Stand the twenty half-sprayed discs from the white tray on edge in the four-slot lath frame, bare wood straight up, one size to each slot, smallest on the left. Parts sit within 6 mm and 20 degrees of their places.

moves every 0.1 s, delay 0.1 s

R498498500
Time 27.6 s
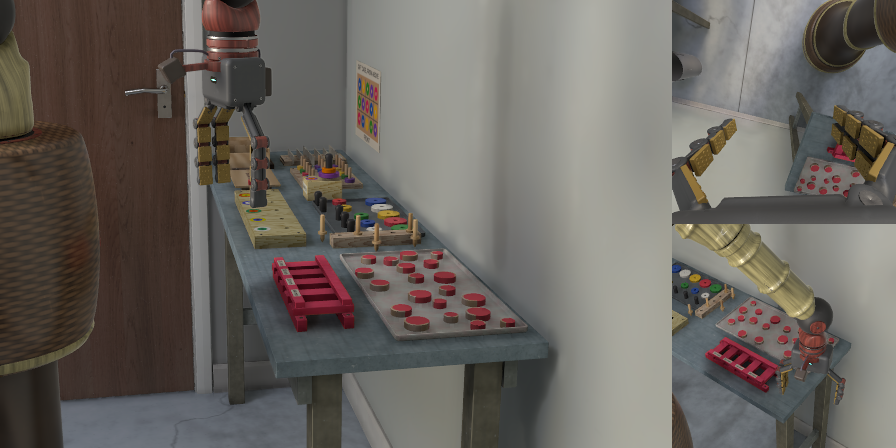C516 R469577558500600500451500587132e408431596

B501496500
B505486500
R500499500 B510472500
B515458500
B518448500
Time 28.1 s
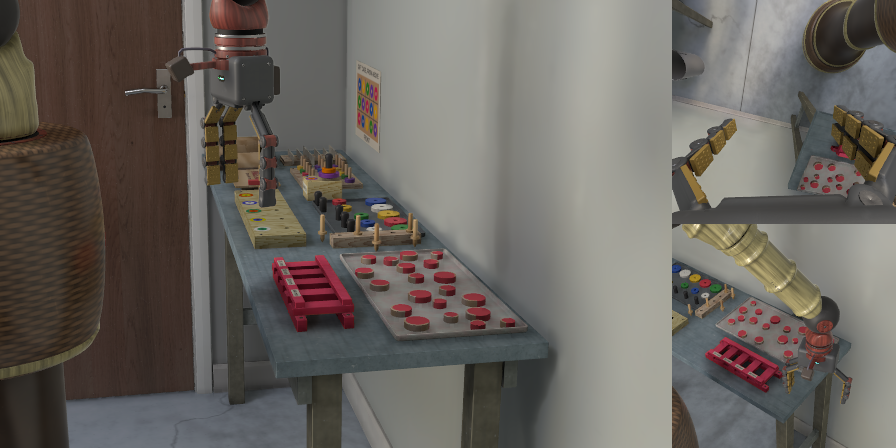C516 R474576553500600499451500587132e413431592

B521442499
B521440499
B520442499
B518449500
B515459500
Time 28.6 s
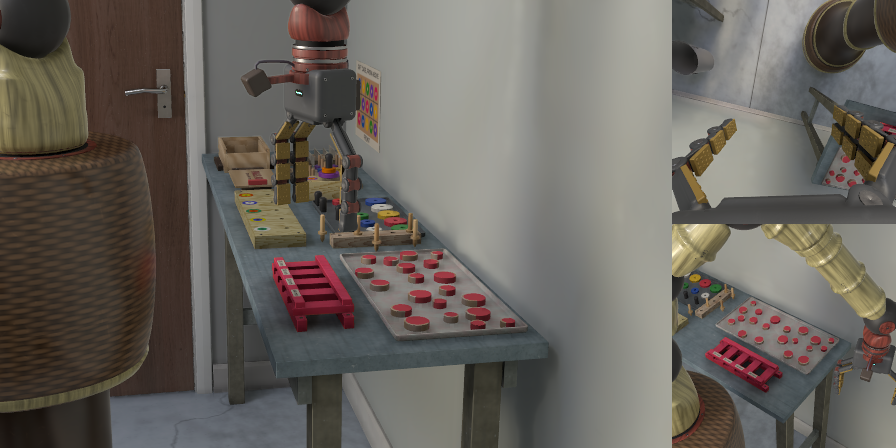C516 R498577531499600500451499587132e435431572

B510472500
hold
hold
hold
hold
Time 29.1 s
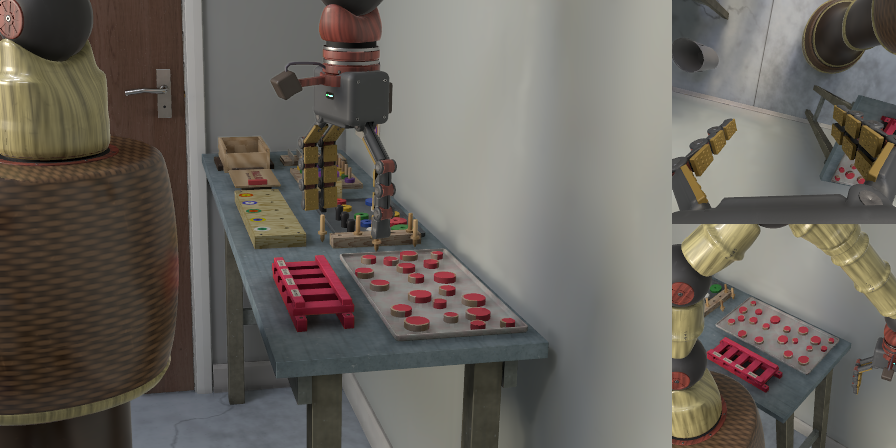C516 R505576525500600500451500587132e444430565

hold
hold
hold
hold
hold
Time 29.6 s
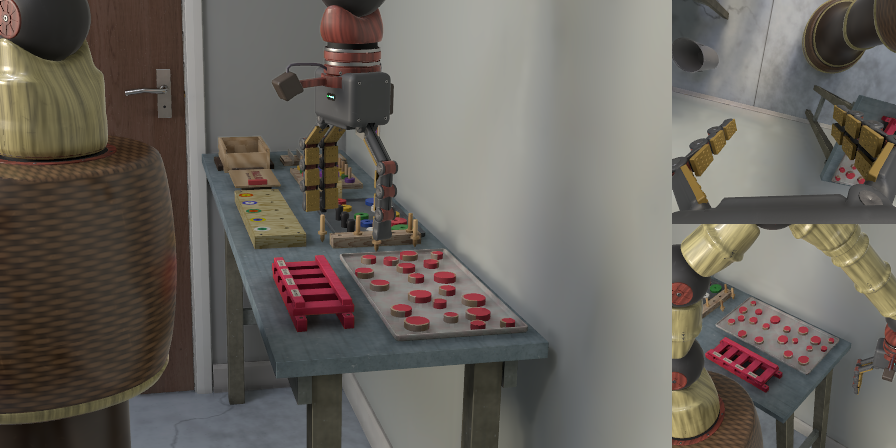C516 R506577525499600500451499587132e445431564

hold
hold
R501493509500501500460
R503488519500503500460
R506483535500505500460
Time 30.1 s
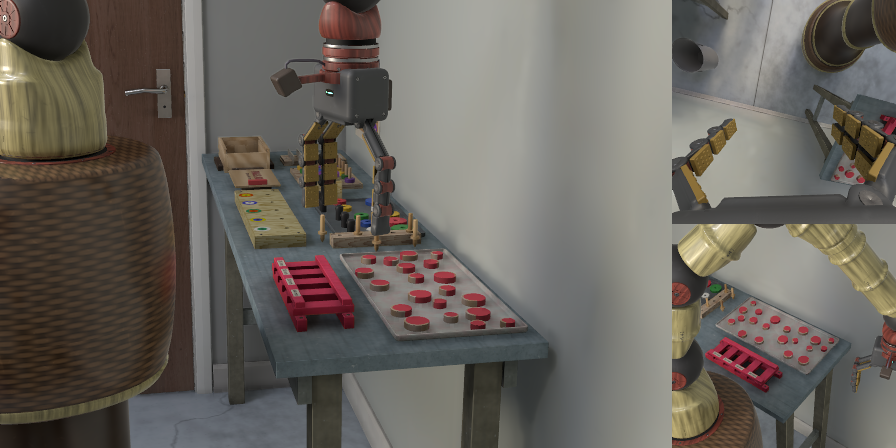C516 R506575527499600500452500588132e444431565

R508483548500507500500
R511483558500508500500
R512484563501508500460
R513485565501508499460
R513486566501508499460
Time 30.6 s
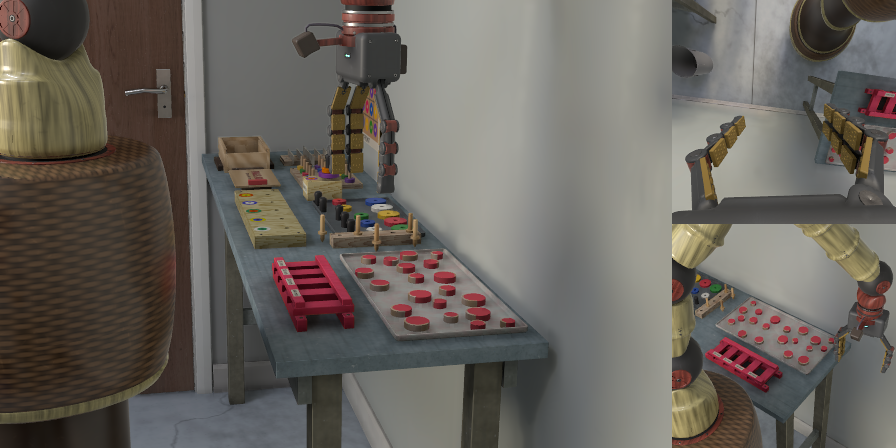C516 R511568554499600499464501593108e441426578

R512487567501508500460
R513487567502508500460
R513488567502508500462
R513488567502509499500
R513488568501509500500
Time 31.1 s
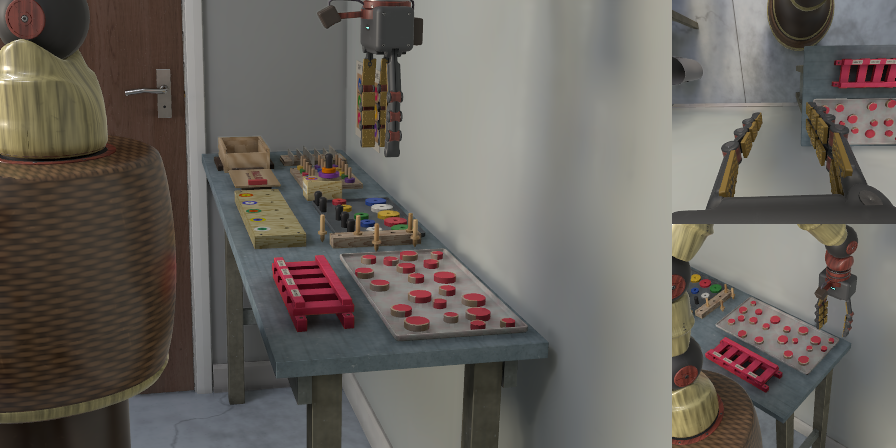C516 R519562587500600499478501598061e440423591

R513488568501509500500
R513489568501510500500
R513491567502511499500
R513491567502511499500
R513491567502511500500
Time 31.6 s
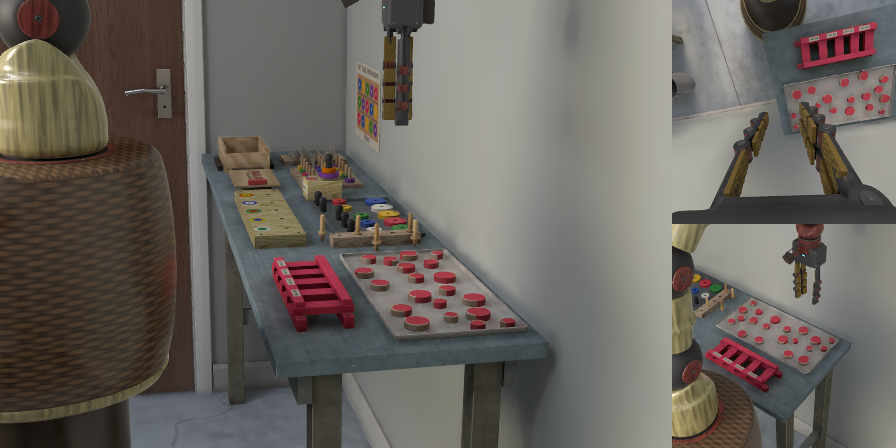C516 R526557621500600499496501600046e443424603

R514492567501512500500
R514493566501513500500
R513495562502513499500
R511498555502512499500
R508501542501509500500
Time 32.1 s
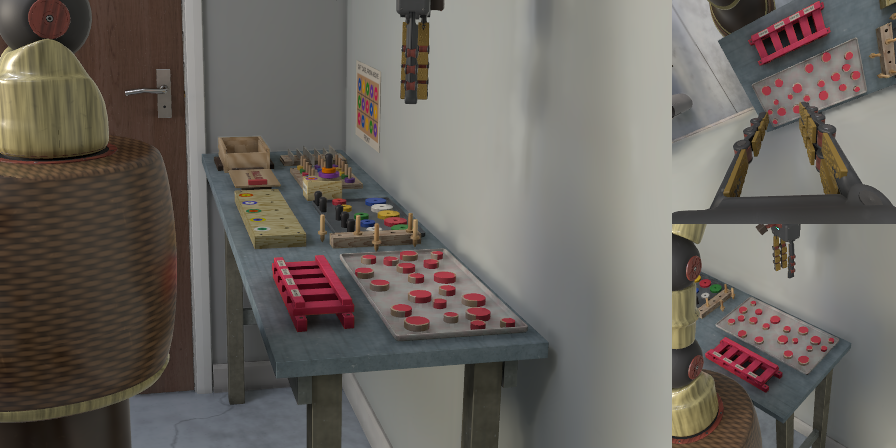C516 R533555654500600499518501598046e450429616

R506503529501507500500
R503503514
hold
hold
hold
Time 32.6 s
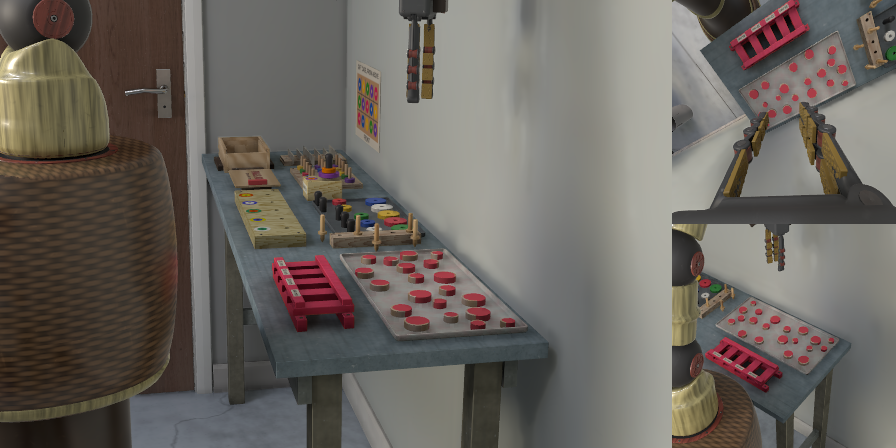C516 R535556665500600499526501597046e454433623

hold
hold
R500499498
hold
R499497497
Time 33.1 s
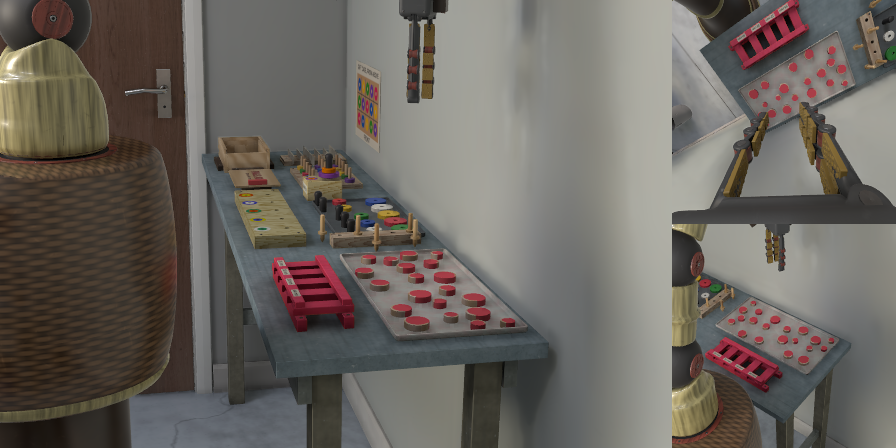C516 R535556665500600500526500597046e454433623

R499497498
hold
hold
R499500499
R499502499e505506503
R499506499e505511502
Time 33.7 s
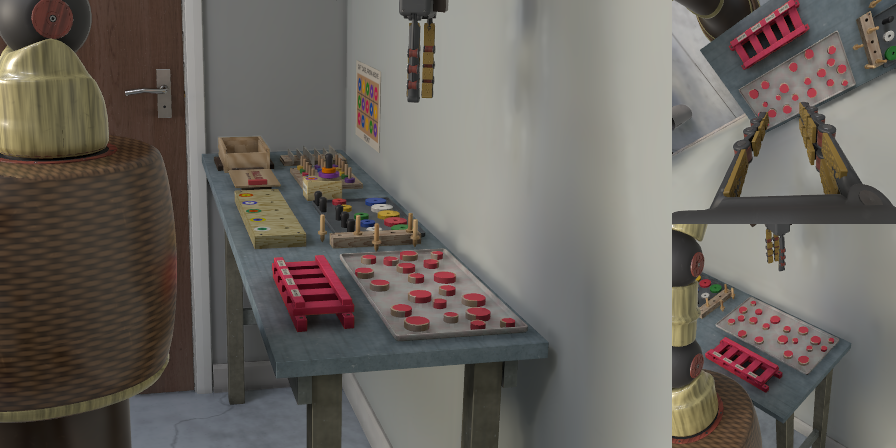C516 R535556665500600500526500597046e454433623

R499510498e505516502
R499515498e505520502
R500518498e505522502
R500521499e506524503
R500522499e506524503
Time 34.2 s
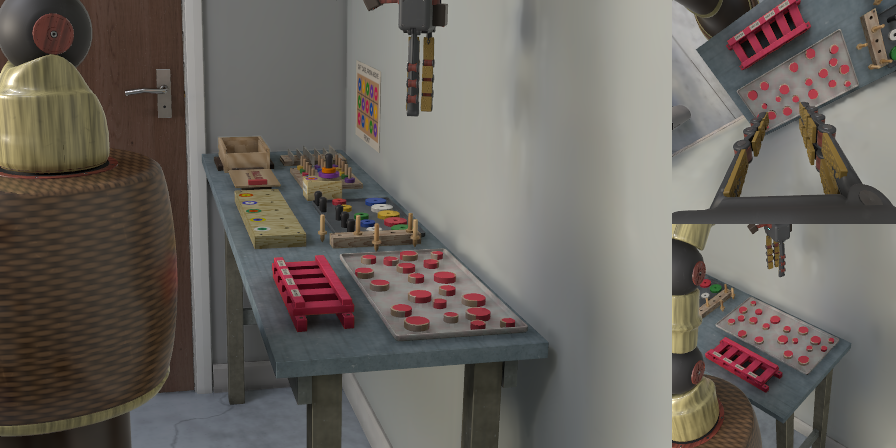C516 R535563665500600500526500597046e454439623

R499520499e505523503
R499518498e504522502
R499517499e504522502
R499517499e504522502
R499516499e504522502
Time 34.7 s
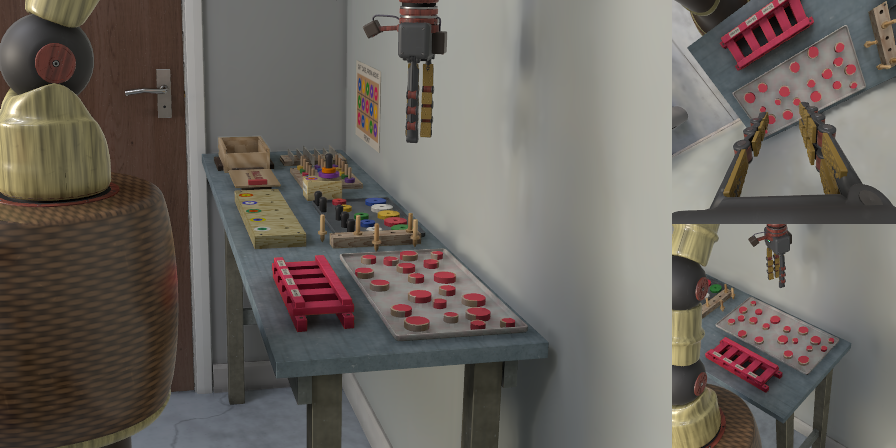C516 R535574665500600500526500597046e455449623

R500516498e504522502
R500517498e504522502
R500518499e505522502
R499516499e504521502
R499516499e504521502
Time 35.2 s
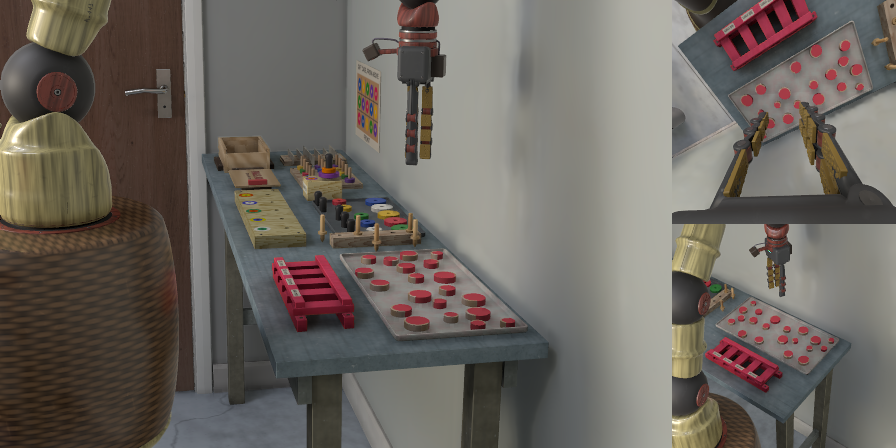C516 R535584665500600500526500597046e455459623

R499516499e504521502
R499516499e504521502
R500516499e504521502
R500516498e504521502
R500516498e504521502
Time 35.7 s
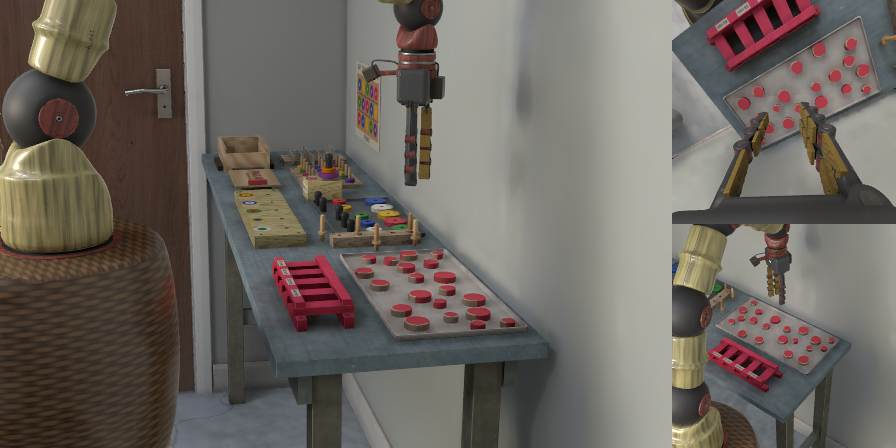C516 R535592665500600500526500597046e455468623

R499516499e504521502
R499516499e504521502
R499516499e504521502
R500516499e504521502
R500516499e504521502
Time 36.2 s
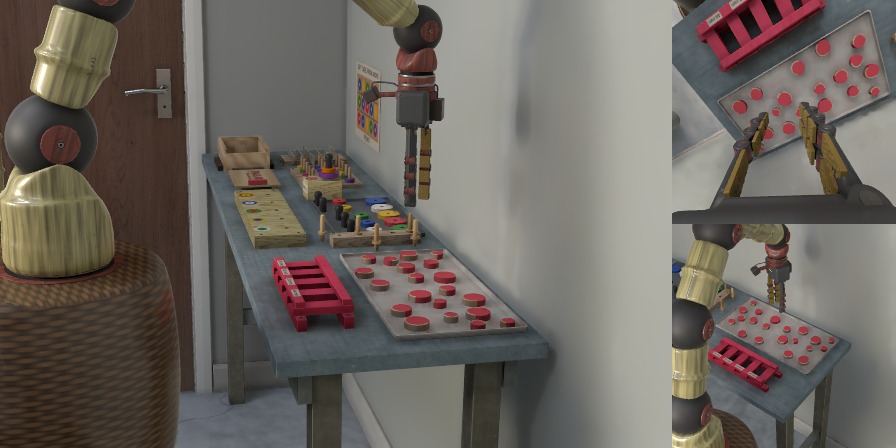C516 R535602665500600500526500597046e455477623

R499517499e504521502
R499516498e504521502
R499516498e504521502
R500515499e504521502
R499516499e504521502
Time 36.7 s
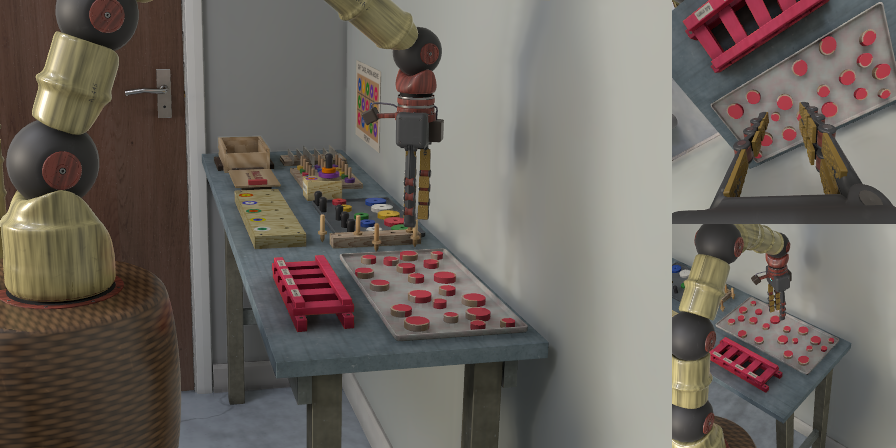C516 R535611665500600500526500597046e455487623

R499516499e504521502
R499516499e504521502
R500517499e504521502
R500517499e504521502
R499517499e504521502
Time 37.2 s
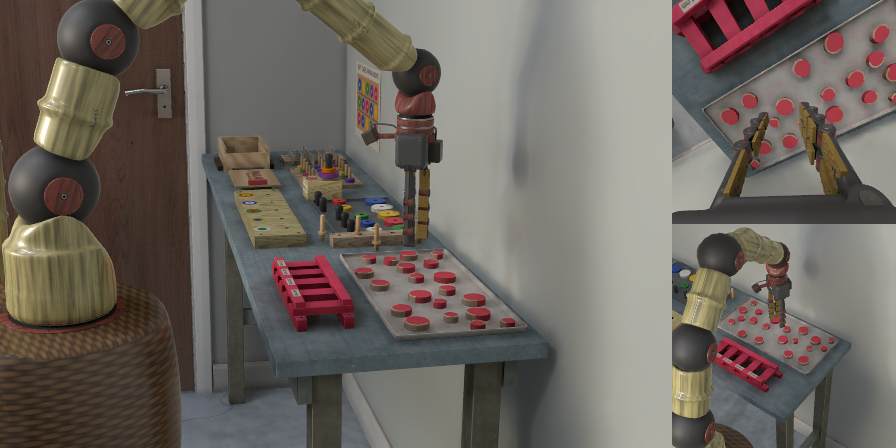C516 R535620665500600500526500597046e455496623

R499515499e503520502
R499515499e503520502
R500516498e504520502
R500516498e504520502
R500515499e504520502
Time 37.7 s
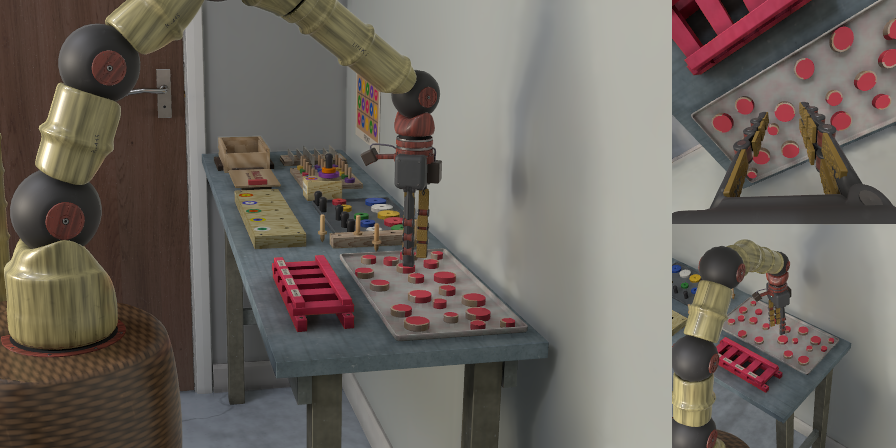C516 R535629665500600500526500597046e455505623

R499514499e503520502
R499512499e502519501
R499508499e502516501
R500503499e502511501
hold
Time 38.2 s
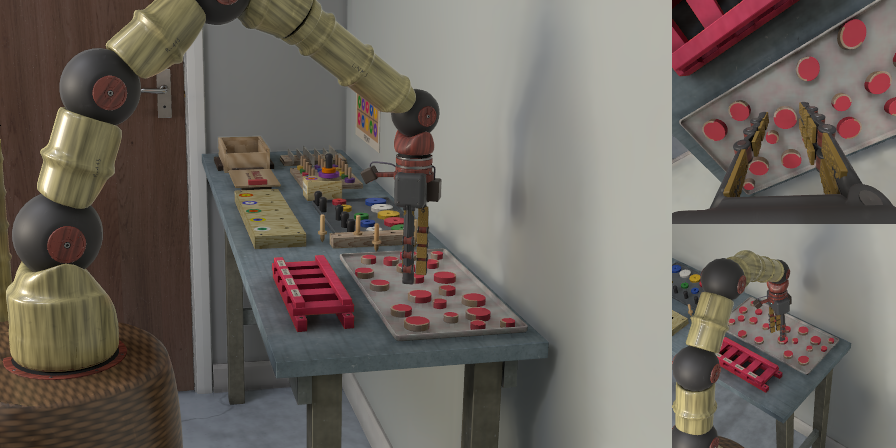C516 R535636665500600500526500597046e454513623

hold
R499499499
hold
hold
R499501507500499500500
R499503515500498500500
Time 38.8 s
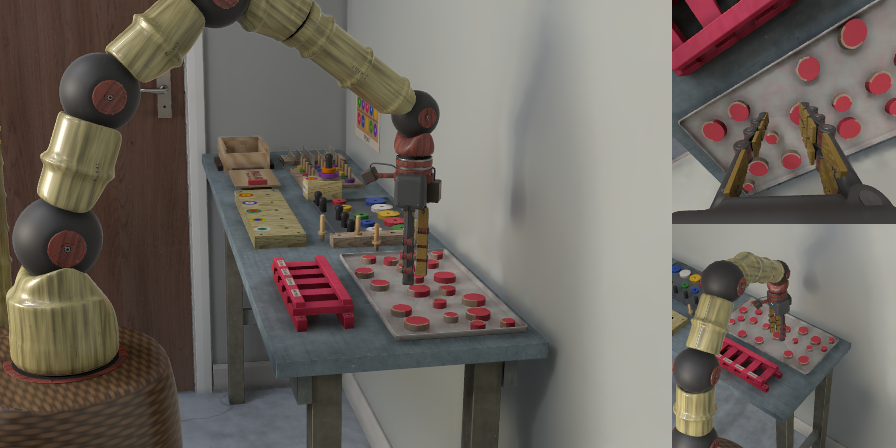C516 R535636665500600500526500597046e454514623

R499506520500497500500
R499507518
R499505510501499500500
hold
R500498498
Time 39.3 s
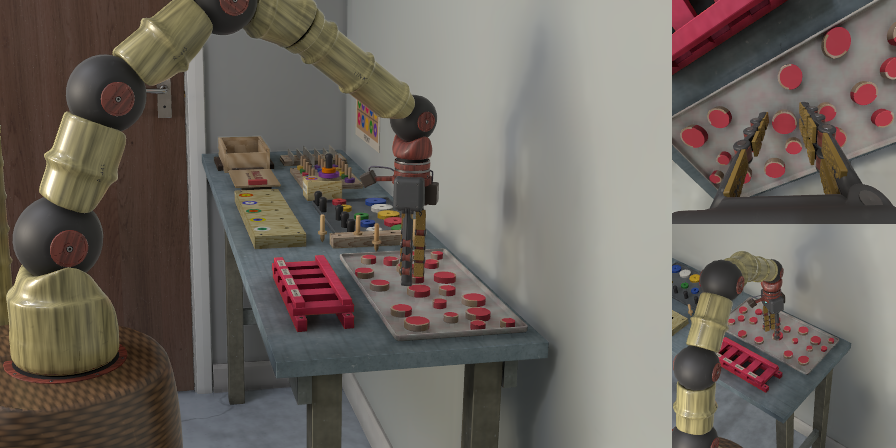C516 R535640673500600499523500597046e456517627

hold
R500500499
R500503499
R500507499500501501500
R500510498
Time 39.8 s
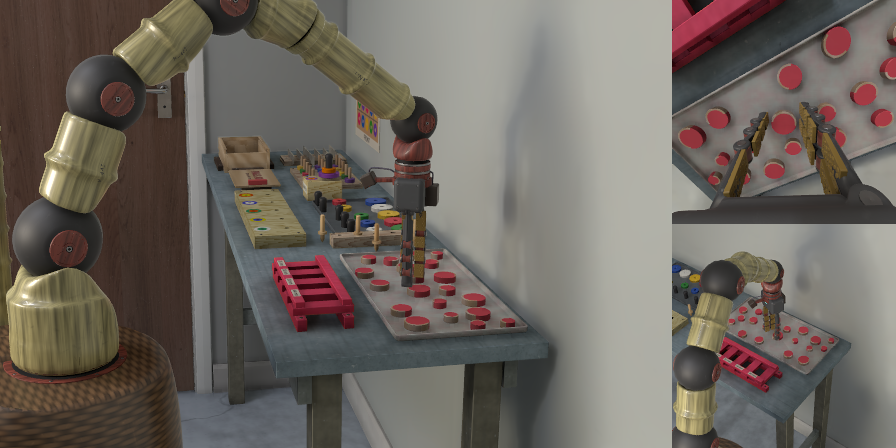C516 R535640673500600500522500597046e457517627

R500511498500500500492
R500507498
R499502499
hold
R499498499500500500494
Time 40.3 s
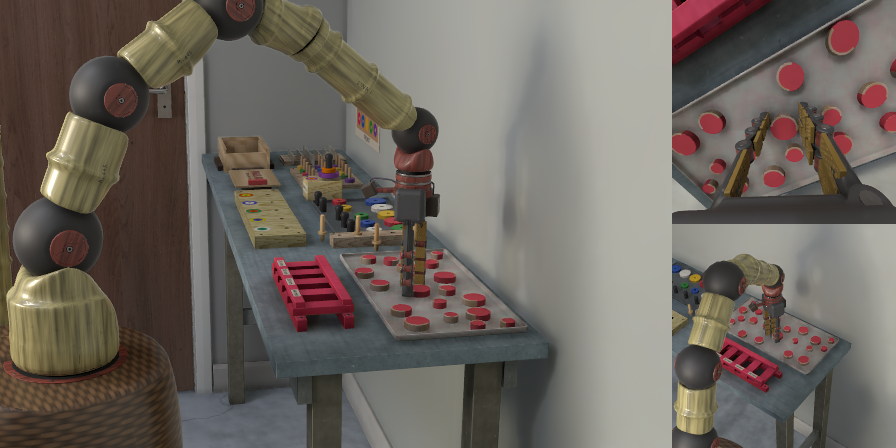C516 R535645673500600500523500597040e458519628

hold
R500499499500500500492
hold
R499498499500501500504
hold
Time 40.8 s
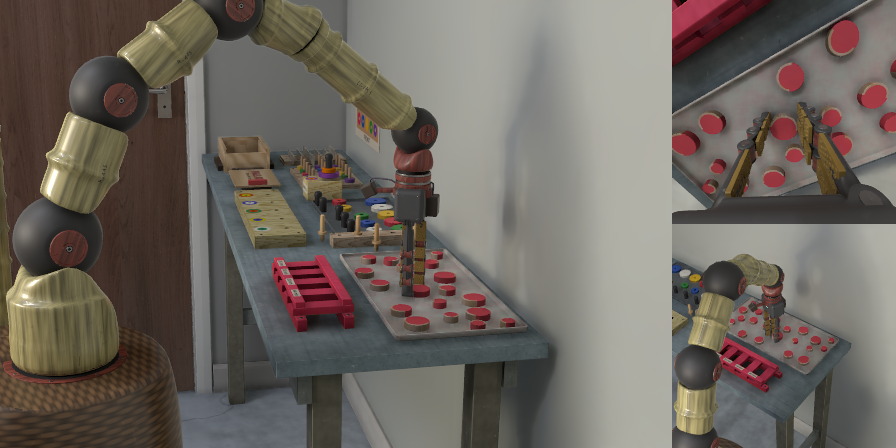C516 R535645673500600500523500597039e458519628

hold
hold
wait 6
R500492498
R499486498500498499500
R496482497498489495500
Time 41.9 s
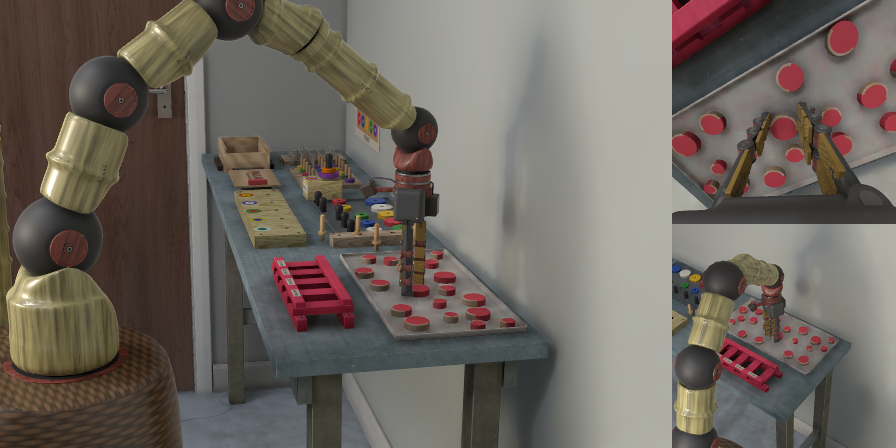C516 R535644673500600500524500597039e458518628

R492484495496478490500
R487485493492466485500
R484486491488458481500
R483487490484454479500
R483488489482454480500
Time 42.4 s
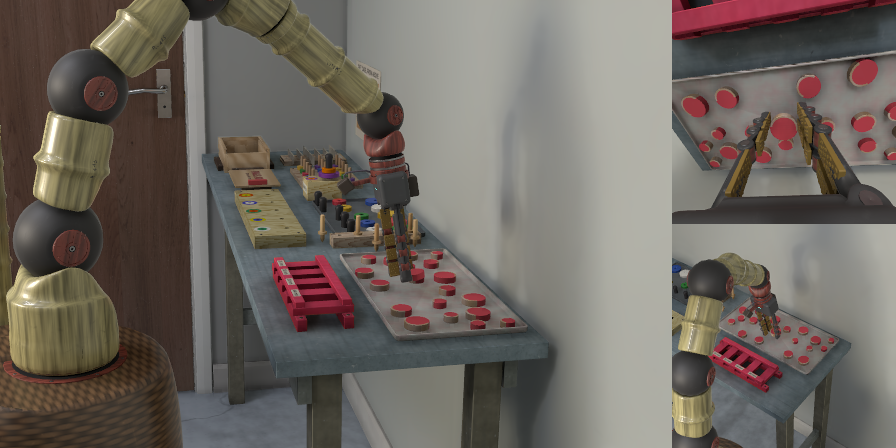C516 R531637670521598494481510598039e444510625

R483490489481457481500
R484491489480460482500
R485492490479463483500
R485492490477465484500
R484492489475466483500
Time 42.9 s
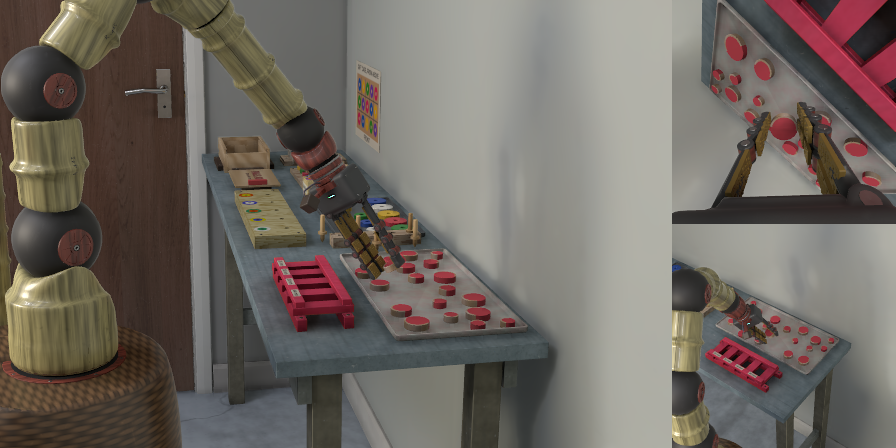C516 R522632666557582493432552551039e425505618

R483492487472466482500
R482491486469466481500
R481491485465466480500e485507490
R480491485461468479500e490506496
R479492484459470478500e495507500
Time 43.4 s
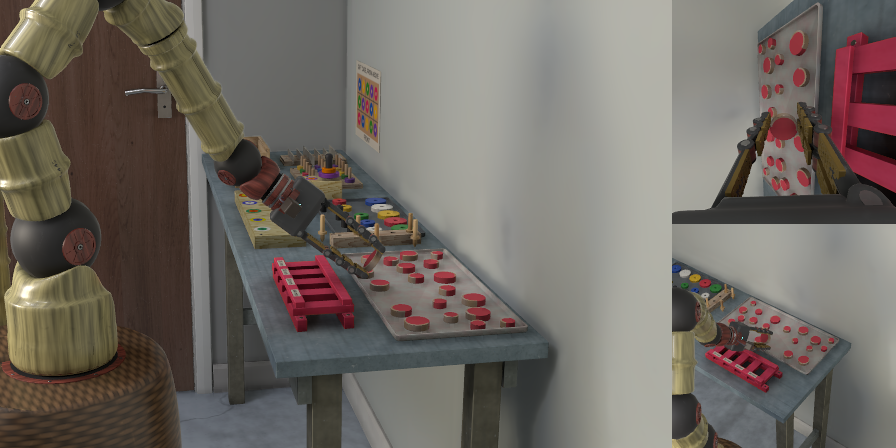C516 R513629659582557500445579474039e413507611

R479492484457473477500
R478493483456476477500
R479493482454480476500
R479494482454483476500
R481496483457486476500
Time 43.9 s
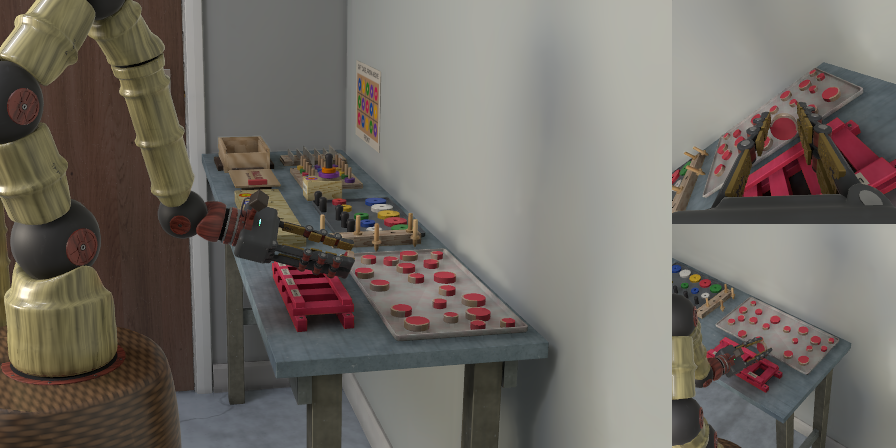C516 R502626651596525511499542409039e413511613

R483499485462490478500
R487503488470494482500
R492505491479497487500
R496503494489499492500
hold
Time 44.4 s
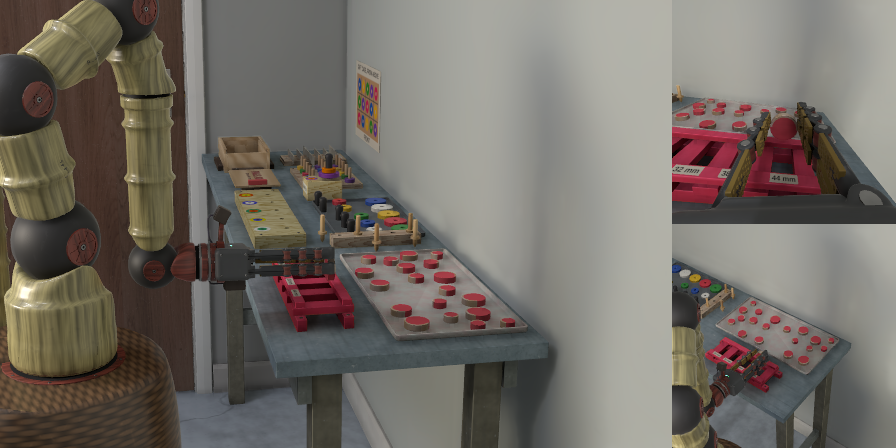C516 R494627646598502521521480404039e421521624

hold
hold
hold
hold
R501499498
hold
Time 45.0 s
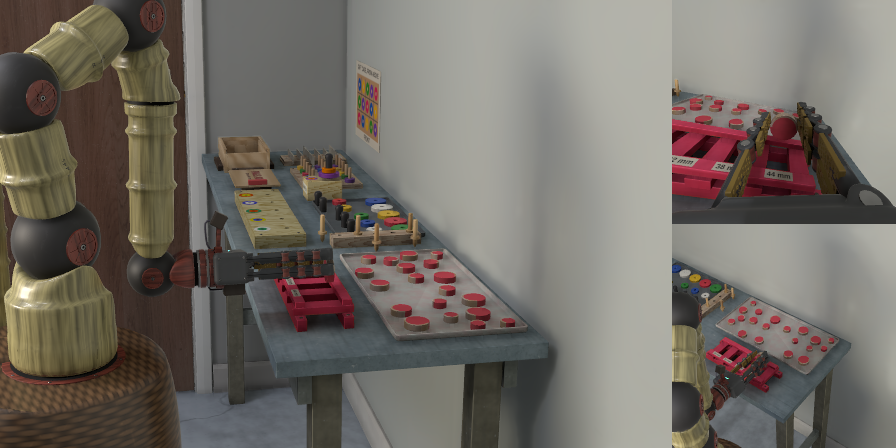C516 R494627645598500521520477405039e423523626

hold
R500499499
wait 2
R500505499
R500511500499500501500
R500515500
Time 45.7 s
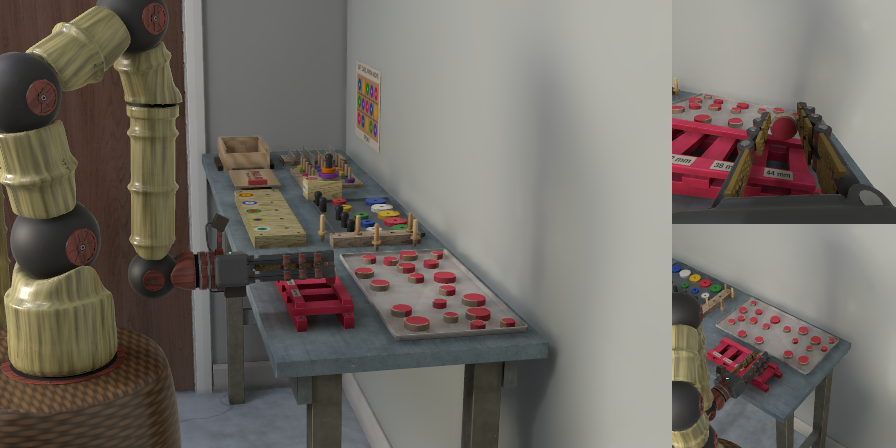C516 R494629645598500521520477405039e423524626

R500513500
R500511499
R501508499
R501505498
R501501499500500500510
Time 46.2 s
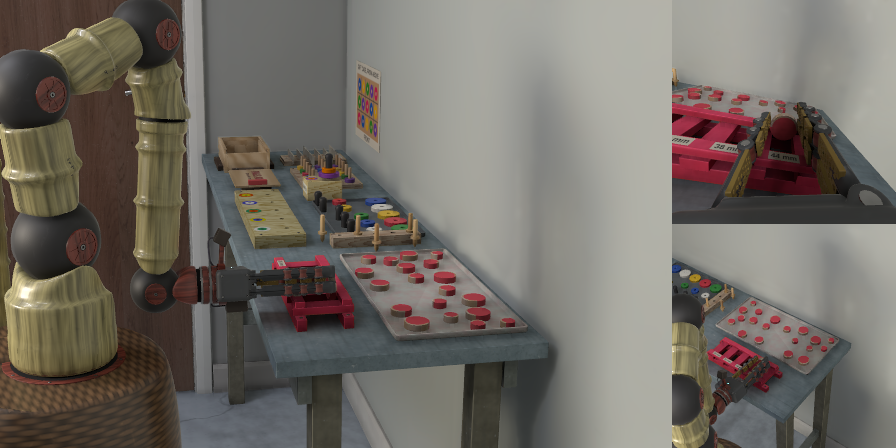C516 R495635645598501521520476405039e427530631

R501498499500500500507
R501498499
hold
hold
hold
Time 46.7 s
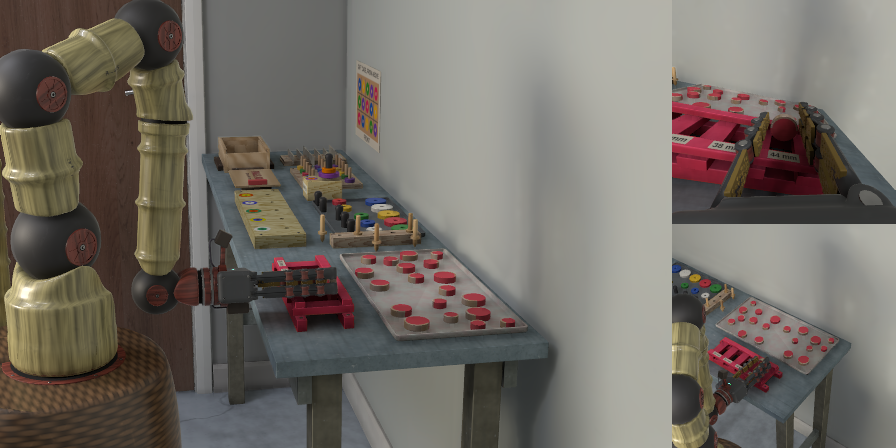C516 R495636645598501521520476405046e428531631

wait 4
R499498499
hold
hold
R499499499
hold
R499498499
R500493499
R501487499501500500500
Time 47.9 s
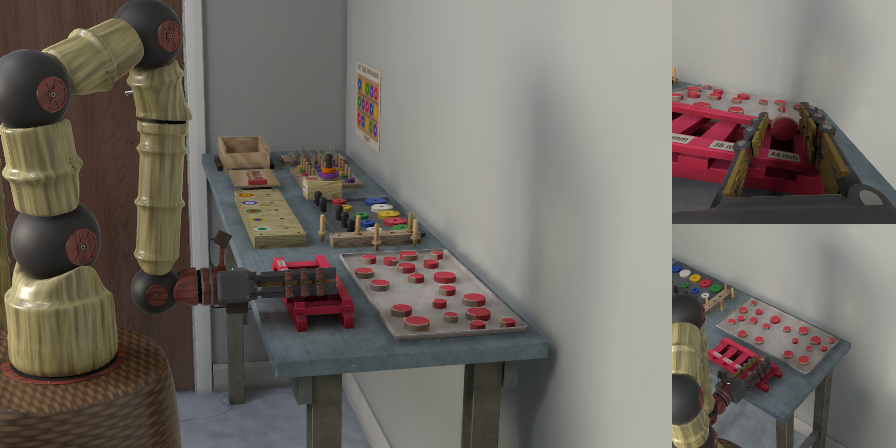C516 R495635645598501521520476405047e428531631

R506481500506502504500
R512479501513505510500
R524480504525510517500
R533486507535515522500
R540492509541520525500
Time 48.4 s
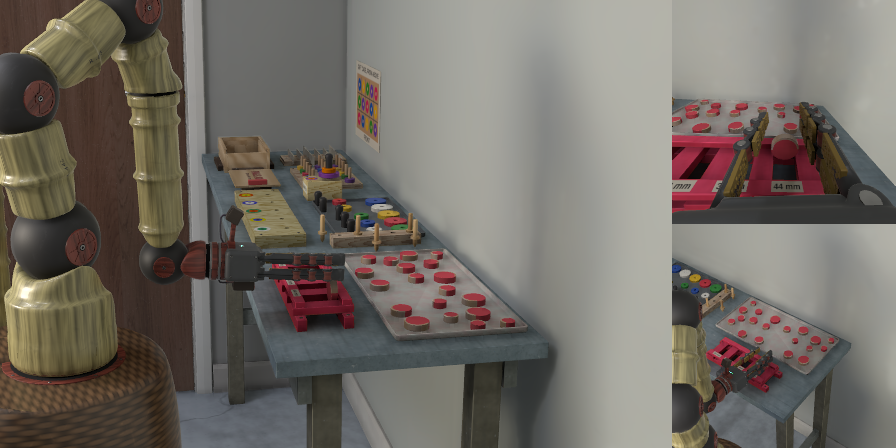C516 R500628646598510515515496401047e421518622

R542497510542524525500
R542500509543528525500
R541502509542530524500
R538503508539531522500
R535504507536532520500
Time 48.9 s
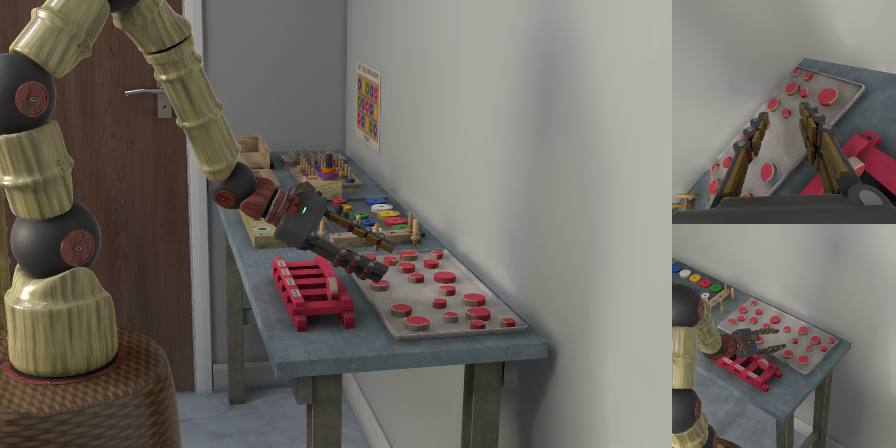C516 R522627652587548494462559429047e419507614

R531505506531531518500
R528504505527530516500
R525505503523530516500
R523505503522531515500
R523506503521532516500
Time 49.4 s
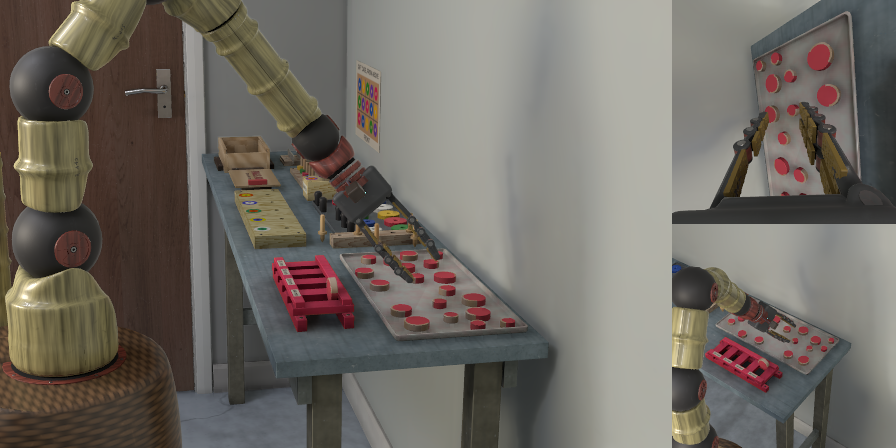C516 R538630655561578486421561497047e433505619

R523507503521535517500
R525508503521539518500
R526510503520542520500
R524510503518540520500
R521511503515537518500
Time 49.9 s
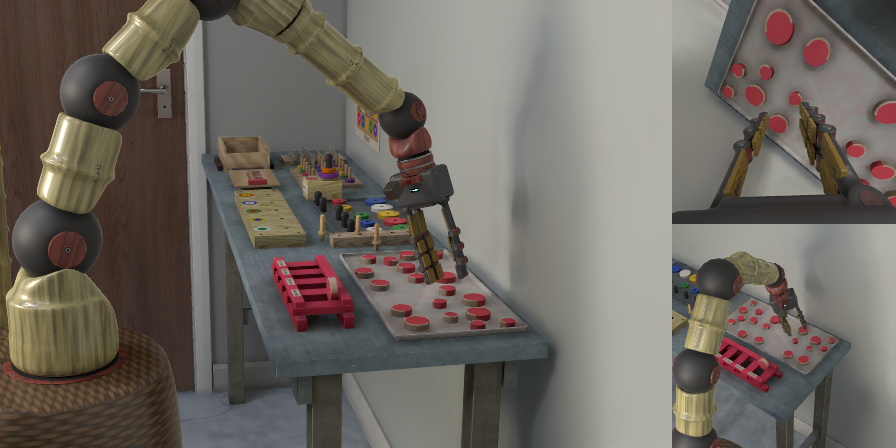C516 R551634657525596489429526566047e454512623

R515511501510529514500
R510510500507520509500
R504505500504511505500
hold
hold
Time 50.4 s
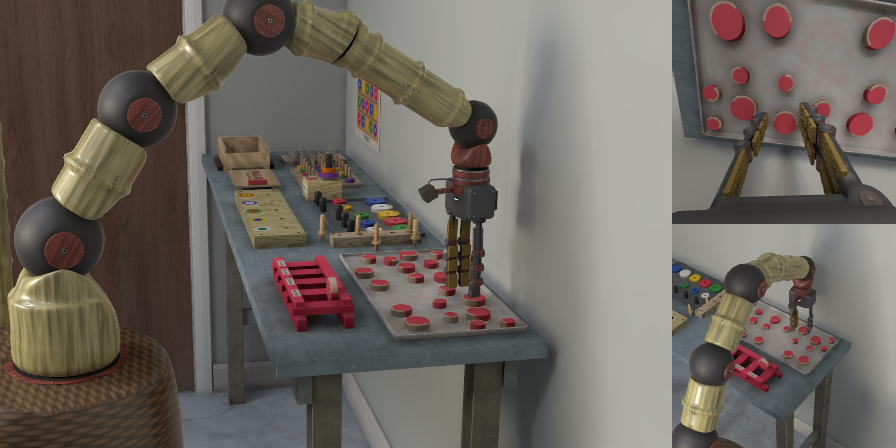C516 R559640658499600500464500593047e471524622

hold
hold
hold
R499499500
hold
hold
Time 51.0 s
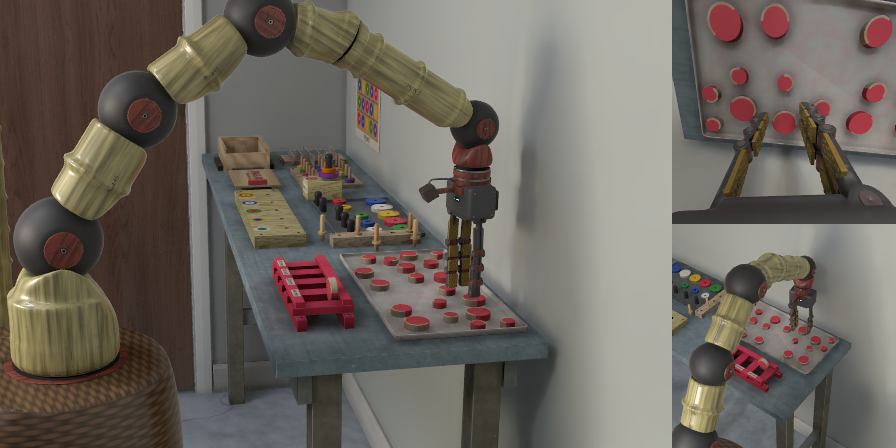C516 R559640659499600500464499593047e471524623

R499499499
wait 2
R499503500500499499500
R499508500
R499511500500499500500
R500511499500499500492
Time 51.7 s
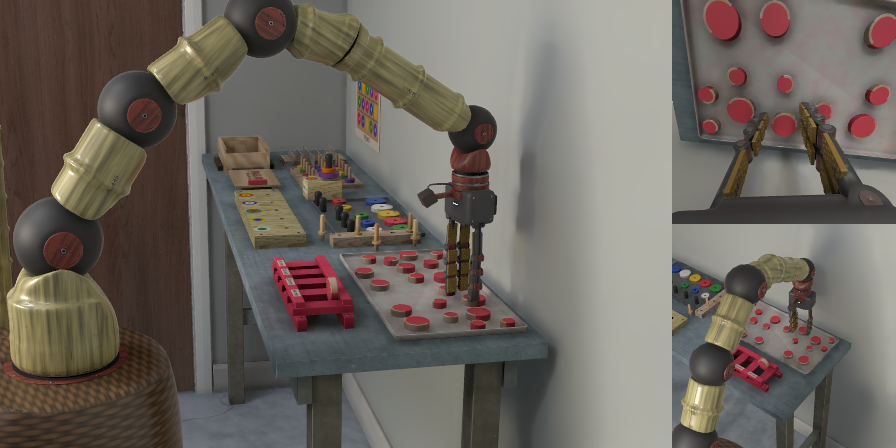C516 R559642659500600500463500593047e471524623

R499506499
R499501499
hold
hold
hold
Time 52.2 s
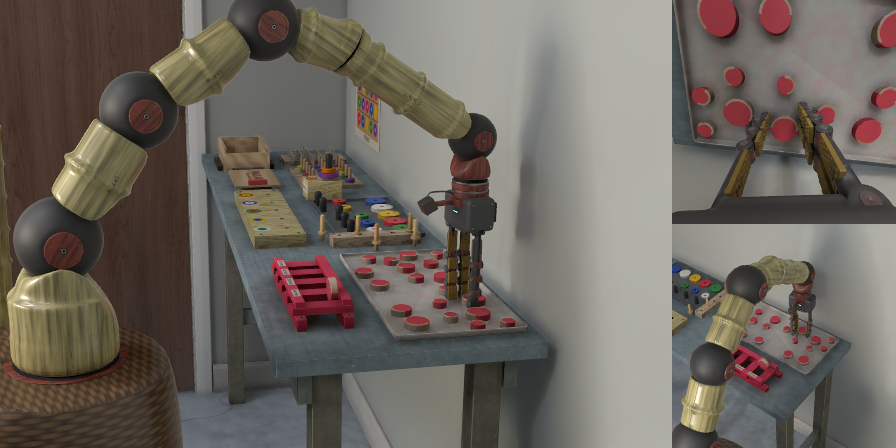C516 R559645659500600500462500593040e472526623

R499499500500500500490
R499499500500500500490
R499499499500500500490
hold
hold
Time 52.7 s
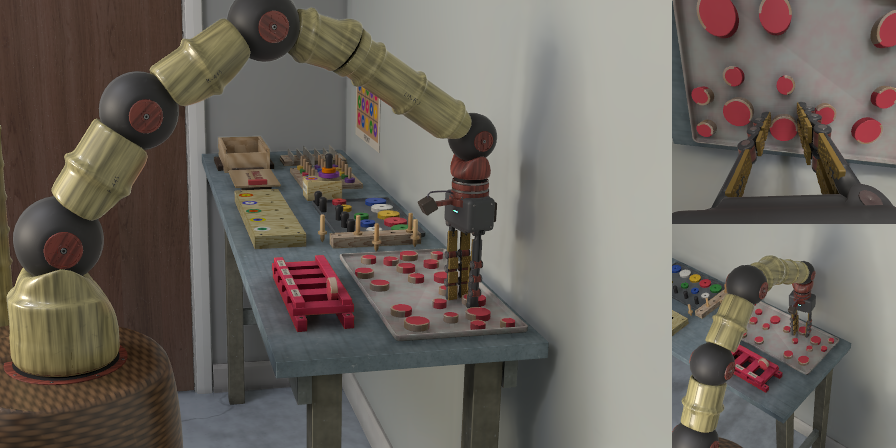C516 R559645659500600500462500593039e472526623

hold
R499492500
R498486500499499499500
R494481499497491495500
R486481497494480490500
R478481496489467484500
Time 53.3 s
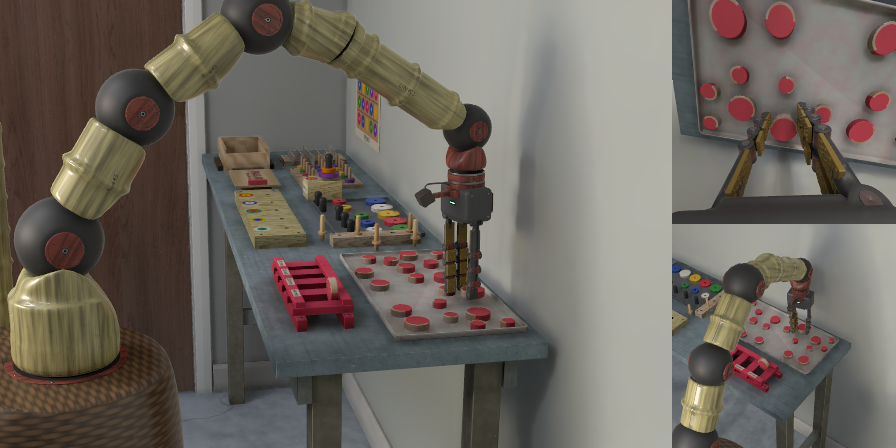C516 R558640659504600498455504589039e469523623

R471481496484458480500
R468482495481455479500
R469484495479457479500
R471487494479460481500
R472489495478464483500
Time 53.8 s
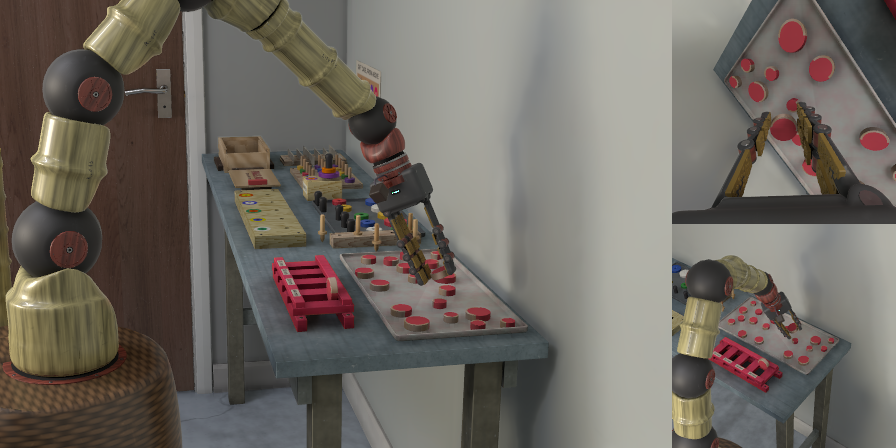C516 R543632656545589487417546532039e444508621

R473489494477467484500
R472489493476468484500
R470489492473468483500
R466488491470467481500
R462487491465466479500
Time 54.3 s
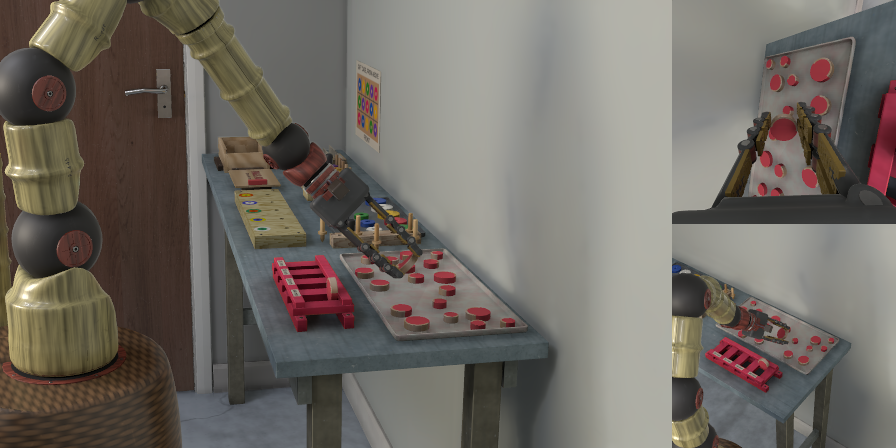C516 R528627653575565489437566460039e424505615

R458487490461467477500
R455488489457469476500
R453489489455471475500
R453492488454475473500
R455495488455478472500
